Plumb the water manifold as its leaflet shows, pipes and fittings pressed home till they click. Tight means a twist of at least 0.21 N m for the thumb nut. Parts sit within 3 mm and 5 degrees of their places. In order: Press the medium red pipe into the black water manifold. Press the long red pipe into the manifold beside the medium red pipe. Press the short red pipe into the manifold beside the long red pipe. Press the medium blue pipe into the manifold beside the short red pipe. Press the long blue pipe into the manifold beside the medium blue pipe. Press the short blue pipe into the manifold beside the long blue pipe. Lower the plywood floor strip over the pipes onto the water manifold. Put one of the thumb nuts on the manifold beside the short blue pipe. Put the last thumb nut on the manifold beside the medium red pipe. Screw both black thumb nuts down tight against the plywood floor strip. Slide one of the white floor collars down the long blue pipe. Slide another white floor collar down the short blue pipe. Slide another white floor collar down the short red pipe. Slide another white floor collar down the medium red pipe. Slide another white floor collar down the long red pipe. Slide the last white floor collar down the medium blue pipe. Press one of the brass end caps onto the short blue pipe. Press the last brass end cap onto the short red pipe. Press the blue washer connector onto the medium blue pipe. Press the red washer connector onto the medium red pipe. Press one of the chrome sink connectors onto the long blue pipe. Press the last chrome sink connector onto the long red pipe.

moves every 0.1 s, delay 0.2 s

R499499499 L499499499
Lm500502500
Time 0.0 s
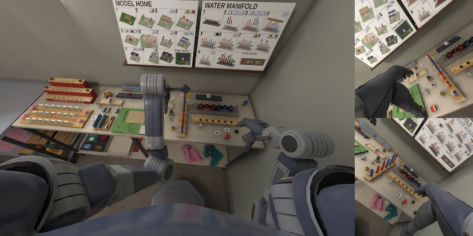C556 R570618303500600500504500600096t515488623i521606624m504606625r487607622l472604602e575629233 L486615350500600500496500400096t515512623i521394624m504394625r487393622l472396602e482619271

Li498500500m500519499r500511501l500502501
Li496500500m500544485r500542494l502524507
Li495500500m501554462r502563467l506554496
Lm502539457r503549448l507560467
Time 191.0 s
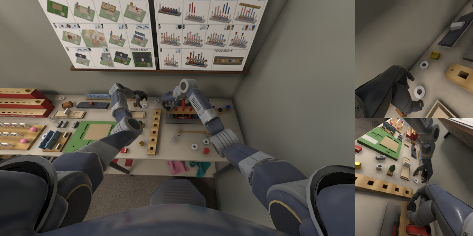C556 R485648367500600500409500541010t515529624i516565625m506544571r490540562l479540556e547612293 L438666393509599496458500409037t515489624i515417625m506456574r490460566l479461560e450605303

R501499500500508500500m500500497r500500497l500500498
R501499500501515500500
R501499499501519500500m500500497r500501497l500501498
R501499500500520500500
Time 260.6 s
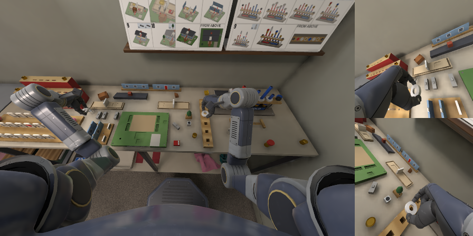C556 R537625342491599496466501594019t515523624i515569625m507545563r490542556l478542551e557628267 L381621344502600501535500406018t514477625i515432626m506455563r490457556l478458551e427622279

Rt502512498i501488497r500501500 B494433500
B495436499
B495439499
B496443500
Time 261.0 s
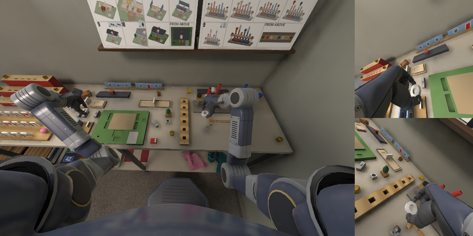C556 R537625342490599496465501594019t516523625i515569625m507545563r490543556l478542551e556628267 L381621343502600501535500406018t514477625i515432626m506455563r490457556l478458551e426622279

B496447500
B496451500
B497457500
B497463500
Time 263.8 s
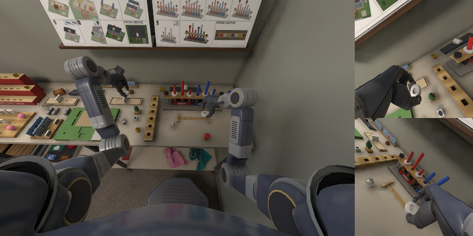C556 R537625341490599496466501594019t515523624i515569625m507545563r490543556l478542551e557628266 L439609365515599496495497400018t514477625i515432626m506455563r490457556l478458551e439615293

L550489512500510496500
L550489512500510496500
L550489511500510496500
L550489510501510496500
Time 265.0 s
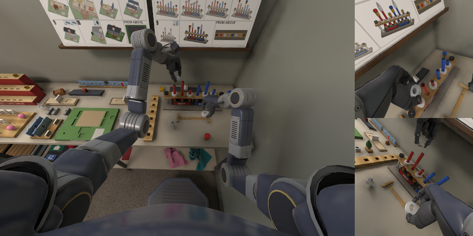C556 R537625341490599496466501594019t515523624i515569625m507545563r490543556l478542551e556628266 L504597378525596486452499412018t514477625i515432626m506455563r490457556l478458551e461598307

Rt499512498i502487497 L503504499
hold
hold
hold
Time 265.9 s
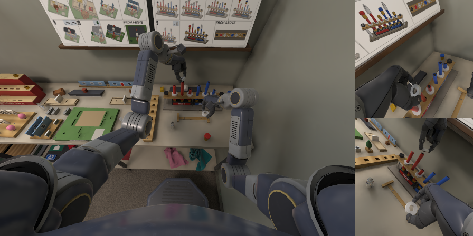C556 R537625341490599496466501594019t514522625i515568625m507545563r490543556l478542551e556628266 L506599379526596486452500412018t514477625i515432626m506455563r490457556l478458551e461599306

hold
L501499498502500503500
L502499498505500507500
L503500497507500511500
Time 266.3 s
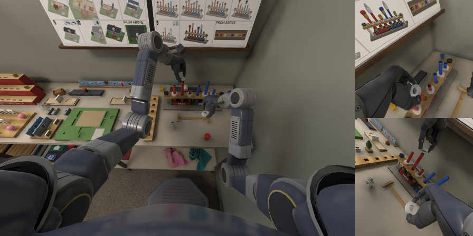C556 R537625341490599496466501594019t514522625i515568625m507545563r490543556l478542551e556628266 L506599379525596487452500412018t514477625i515432626m506455563r490457556l478458551e461599306

Rt502512498i502488497 L504499496509500514500
L505499496510500515500
L505500496511500515500
L504500497510500514500
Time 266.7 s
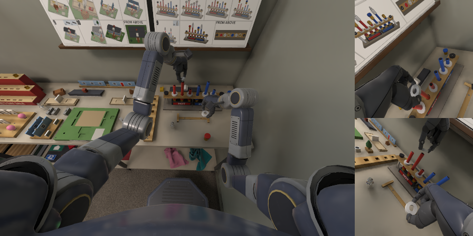C556 R537625341490599496466501594019t514522625i515568625m507545563r490543556l478542551e556628266 L507599378507600498452502412018t514477625i515432626m506455563r490457556l478458551e463599306

L503500497508500512500
L502500497506501509500
L501500498504501505500
hold
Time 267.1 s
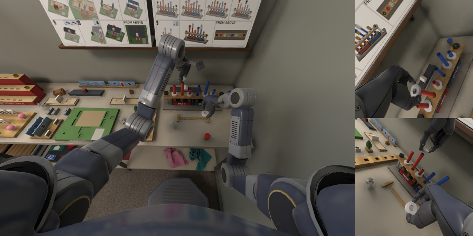C556 R537625341490599496466501594019t515522625i515568625m507545563r490543556l478542551e556628266 L508599378487598512451504413018t514477625i515432626m506455563r490457556l478458551e463600305

hold
L500501499500500501500
L500504498501500501500
L500506498501500501500
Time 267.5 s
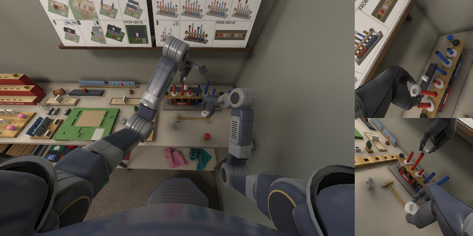C556 R537625341490599496466501594019t515522625i515568625m507545563r490543556l478542551e556628266 L508600378484598515450505413018t514477625i515432626m506455563r490457556l478458551e464601305

L500507499
L500507499
L499506499
L499504499
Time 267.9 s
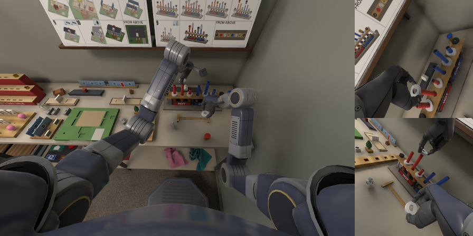C556 R537625341490599496466501594019t515522625i515568625m507545563r490543556l478542551e556628266 L509602378483597515450505413018t514477625i515432626m506455563r490457556l478458551e463602303

hold
L499499499
hold
L499501499
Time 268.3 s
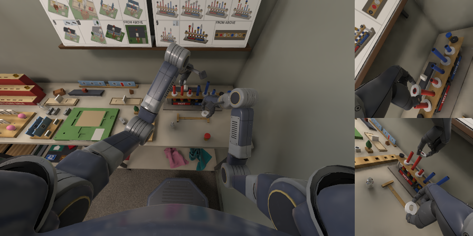C556 R537625341490599496466501594019t515522625i515568625m507545563r490543556l478542551e556628266 L509604378483597515450505413018t515477625i515432626m506455563r490457556l478458551e463603303

L499511499
L499523499
L499534499
L499540499
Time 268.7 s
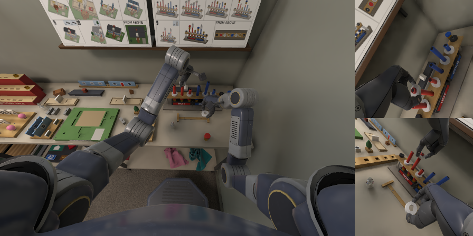C556 R537625341490599496466501594019t515522625i515568625m507545563r490543556l478542551e556628267 L509609378483597515450505413018t515477625i515432626m506455563r490457556l478458551e462606301

L498540498
L497549497
L497551497
L500503504499500500500
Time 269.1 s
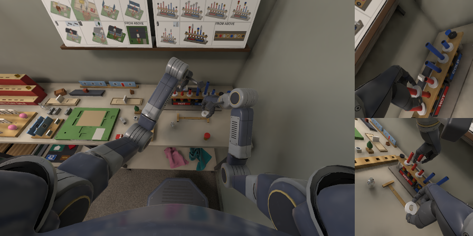C556 R537625343490599496466500594019t515522625i515568625m507545563r490543556l478542551e556629269 L510614381485597521451511414021t516483625i516438625m506455559r490457556l478458551e461609301

hold
hold
Lm500500502
hold
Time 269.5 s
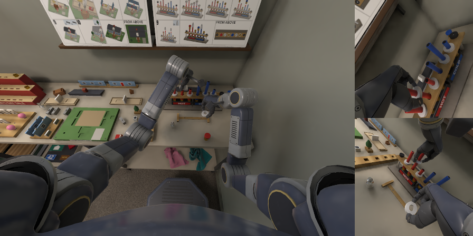C556 R537625342490599495466501594019t515522625i515568625m507545563r490543556l478542551e556628267 L510613380485597520451510414022t516484625i516440624m506455561r490457556l478458551e462608299

hold
hold
hold
hold
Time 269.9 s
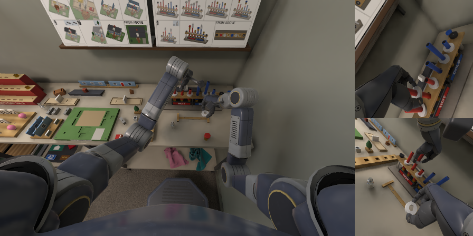C556 R537625342490599496466501594019t515522625i515568625m507545563r490543556l478542551e556628267 L510613380485597520451510414022t516483625i516439625m506454561r490457556l478458551e461609299

hold
L499499501
L499494500
L497492499499501498500
L495491497498501495500
L495492498495502492500t499483497i501509497
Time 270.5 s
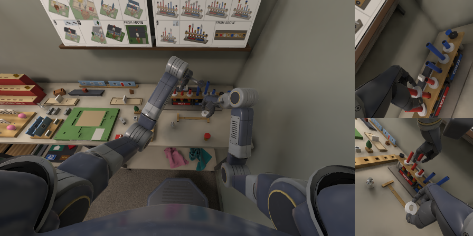C556 R537625342490599496466501594019t515522625i515568625m507545563r490543556l478542551e556628267 L509613379485597519450509414021t516482625i516438625m506455562r490457556l478458551e461608299

L495495500491502490500t499486497i501509497
L495497501489502488500
L495498502489503486500
L495498502488503485500
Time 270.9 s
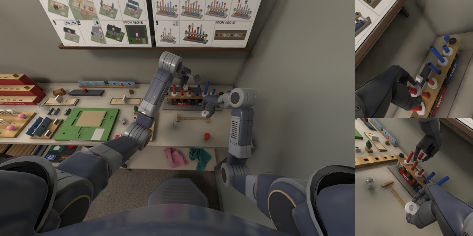C556 R537625341490599496466501594019t515522625i515568625m507545563r490543556l478542551e556628267 L508611378498600509449507414019t516479625i515435625m506455563r490457556l478458551e460607300

L495498502488503486500
L496498502489503487500
L496498502491503488500
L496498501493502491500
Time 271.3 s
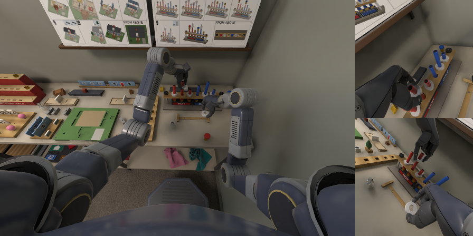C556 R537625341490599496466501594019t515522625i515568625m507545563r490543556l478542551e556628266 L508611379519598491446502416019t516479625i515434625m506455563r490457556l478458551e459604303

L497498501495501494500i502512497
hold
hold
L498506499
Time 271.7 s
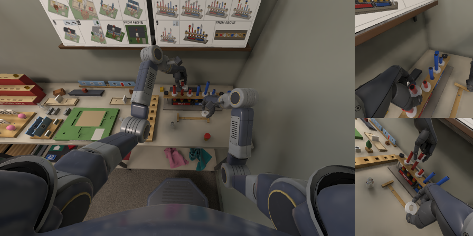C556 R537625341490599496466501594019t515522625i515568625m507545563r490543556l478542551e556628266 L508611379530593480444500417019t516479625i516434625m506455563r490457556l478458551e459603304

L498515499
L498523499
L498528499
L498526499
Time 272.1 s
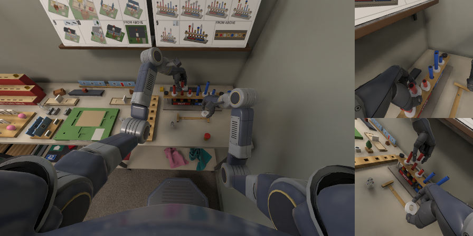C556 R537625341490599496466501594019t515522625i515568625m507545563r490543556l478542551e556628267 L508615379530593481444500417019t516479625i516434625m506455563r490457556l478458551e459605302

L498520499
L498511499t498488498
hold
hold
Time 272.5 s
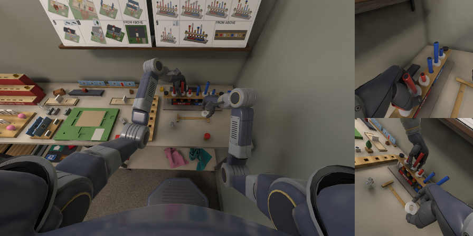C556 R537625341490599496466501594019t515522625i515568625m507545563r490543556l478542551e556628267 L508625379530593480444500417019t516478625i516434625m506455563r490457556l478458551e458609299

Lt499494499i500506498
Lt501500500i500501500
L498500499t500502500i500499500
L498500499t500503500i501498500
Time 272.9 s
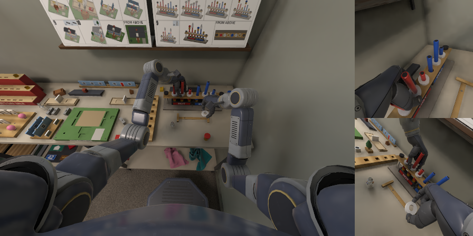C556 R537625342490599496466501594019t515522625i515568625m507545563r490543556l478542551e556629267 L508625379530593481444500417019t516479625i516434625m506455563r490457556l478458551e458609299

Lt499504500i500497500
Lt499506500i500491500m500501503r500501502l500501501
Lt499503500i499490500m500501506r500500504l500500503
Lt499500500i499491500m500500506r500501504l500501503
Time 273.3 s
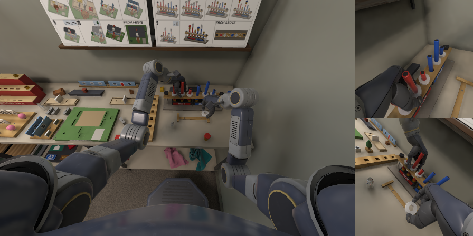C556 R537625341490599496466501594019t515522625i515568625m507545563r490543556l478542551e556628266 L507626379530593481444500417024t517482625i516431626m506455563r490457556l478458551e458609299

Li499497500m500500506r501503504l501502506
Li499501500m500500505r500503504
Lm500501504r500502503l500500503
Lt499499500i500502500r500500502l500500502
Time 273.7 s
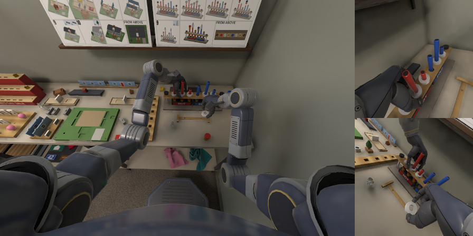C556 R537625341490599496466501594019t515522625i515568625m507545563r490543556l478542551e556628266 L507626378530593480444500417030t516484625i515421626m506456571r490460562l478460557e458609299

Lr500500502
Lm500500501
Lr500499502
R498496503 L500494499
R495489509500499500500 L500484499
R493480519500497500500 L499471499
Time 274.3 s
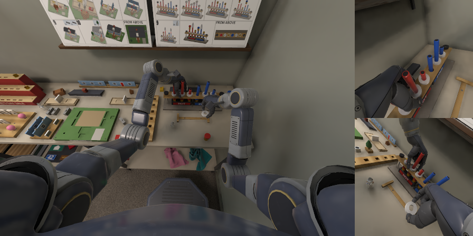C556 R537625341490599496466501594019t515522625i515568625m507545563r490543556l478542551e556628266 L507626378530593481444500417028t515483625i515423626m506457574r490460565l478460559e458609299

R492473529501496500500 L499459499
R491470535501496500500 L499454499
R492470538500496500500 L499456499
R494471540501496500500 L500465493500500501500
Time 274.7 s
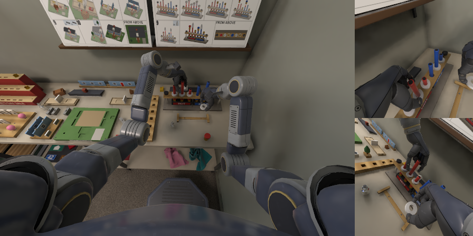C556 R534615352491599496461500592019t515522625i515568625m507545563r490543556l478542551e557620283 L507611379530593481445501417028t515483625i515424626m506457574r490460566l478460559e459602304

R495474541501495501500 L502477484502500503500
R495482537501496501500 L500490472504500506500
R497494529501497500500 L494502460505500508500
R499503519 L486513457506501509500
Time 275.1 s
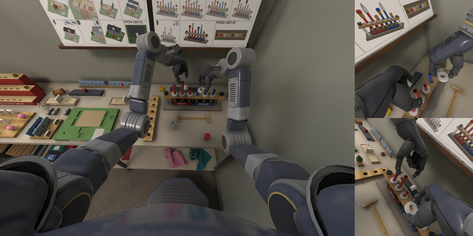C556 R531604370491599494455501589019t515522625i515568625m507545563r490543556l478542551e557606298 L508598374527595483445501417028t515483625i515423626m506457574r490460566l478460559e460601305

R499508508 L479521461506501510500
R500508501 L476528468506500511500
R500504499501500500500 L475534476506500511500
L479534484505501509500
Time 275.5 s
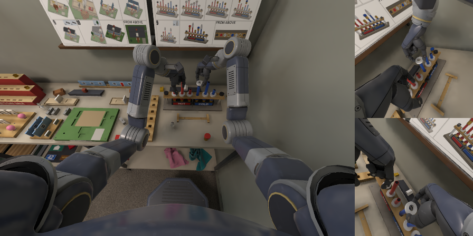C556 R530605378491599494453501588019t515522625i515568625m507545563r490543556l478542551e557604300 L500605357513599493445501417028t515483625i515424626m506457574r490460566l478460559e455614294

L487528491503501506500
L495518496502500503500
L499507498
L500501498500500501500
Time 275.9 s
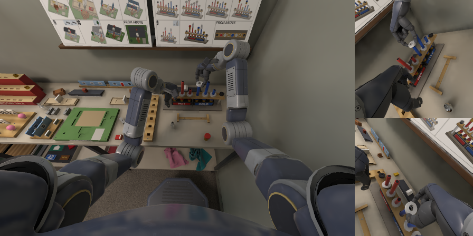C556 R530606378491599495453500588019t515522625i515568625m507545563r490543556l478542551e557604300 L492618352501600499444500417028t515483625i515424626m506457574r490460566l478460559e451622283

hold
hold
hold
hold
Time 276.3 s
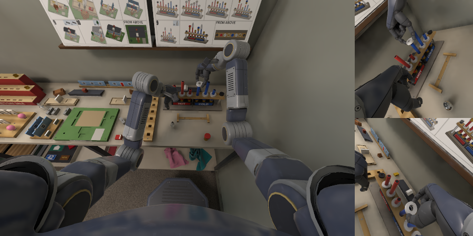C556 R530606378491599495453500588019t515522625i515568625m507545563r490543556l478542551e557604300 L492619352500600500444500417028t515483625i515424626m506457574r490460566l478460559e451622283

R499499499 L500500500
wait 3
R500501499499500500500
R499504499
R499506499
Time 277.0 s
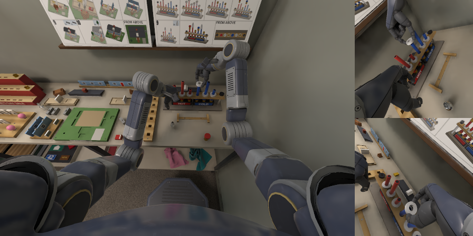C556 R530606378491599495453500588019t515522625i515568625m507545563r490543556l478542551e557604300 L492620352500600500444500417028t515483625i515424626m506457574r490460566l478460559e451622283

R500507499
R500507499
R500506499
R500503499t502513497
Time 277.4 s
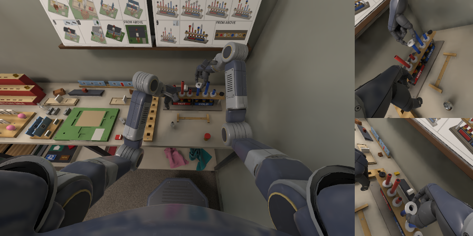C556 R530609378491599494453501588019t515522625i515568625m507545563r490543556l478542551e556606299 L492620352500600500444500417028t515483625i515424626m506457574r490460566l478460559e451622283

hold
hold
R500507498
R500516498
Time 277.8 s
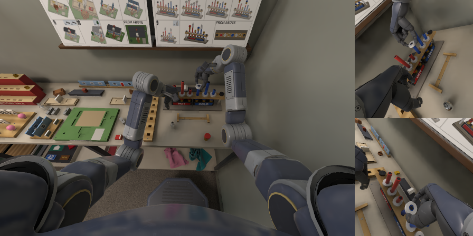C556 R530610378491599494453501588019t516522625i515568625m507545563r490543556l478542551e556606299 L492620352500600500444500417028t515483625i515424626m506457574r490460566l478460559e451622283

R499524499
R499529499
R500525499
R500519498
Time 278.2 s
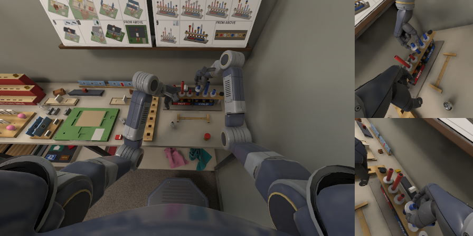C556 R530619378491599494453501588019t516522624i515568625m507545563r490543556l478542551e556611294 L492620352500600500444500417028t515483625i515424626m506457574r490460566l478460559e451622283

R499510498500500500500t499510498i501490498
R499502499t499509498i501492498
Rt499510498i501490498
Rt500511498
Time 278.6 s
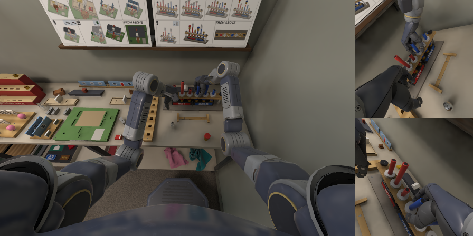C556 R530625378490599494453501588020t516522624i515568625m507545563r490543556l478542551e556612293 L492620352500600500444500417028t515483625i515424626m506457574r490460566l478460559e451622283

Rt500509498i501492498
Rt500503500i500497500
Rt500499500i500501500
Rt500498500i500502500
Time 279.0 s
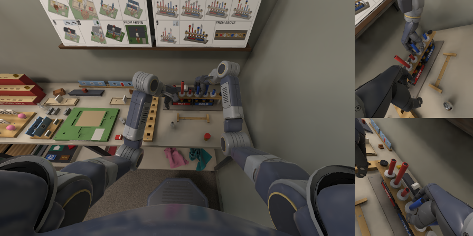C556 R530625378490599494453501588020t515522624i515568625m507545563r490543556l478542551e556612293 L492620352500600500444500417028t515483625i515424626m506457574r490460566l478460559e451622283

Rt500497500i500504500
Rt500496500i500505500
Ri500507500m500499505r500498503l500498504
Rt500499500i500507500m500499506r500498506l500499503
Ri500503500m500499510r500498506l501498505
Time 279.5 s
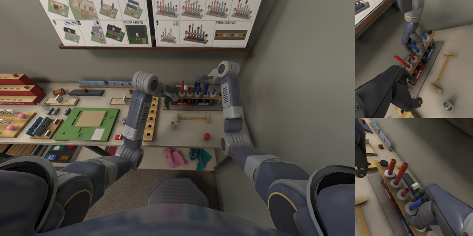C556 R530625378490599494453501588027t515517625i515573625m507545563r490543556l478542551e556612293 L492620352500600500444500417028t515483625i515424626m506457574r490460566l478460559e451622283

Rm500500508r500500502l501500503
Ri500499500m499502508r500500502l500500503
Rm499501507r500500502l500500502
R499499499m500501506
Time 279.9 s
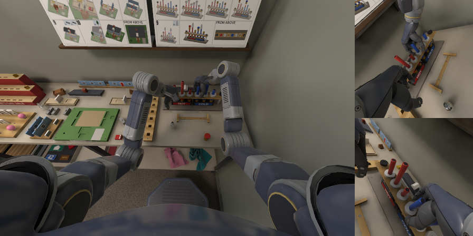C556 R530626378490599494453501588029t515517625i515577625m507543573r490541562l479540556e556612293 L492620352500600500444500417028t515483625i515424626m506457574r490460566l478460559e451622283

Ri500499500r500500502l500500501
Rm500500503r500500502l500500501
R499497499m500500502
R499488499
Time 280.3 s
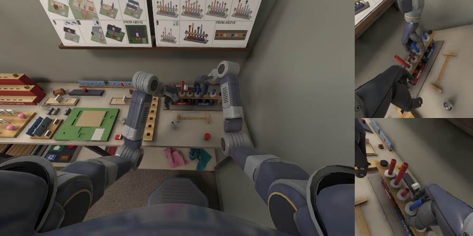C556 R530626378490599494453501588029t515517625i515577625m506544579r490541565l478540558e556612293 L492620352500600500444500417028t515483625i515424626m506457574r490460566l478460559e451622283

R499475499m500499499l501499501
R499461499
R499455497m500499497
R496464490500501500500
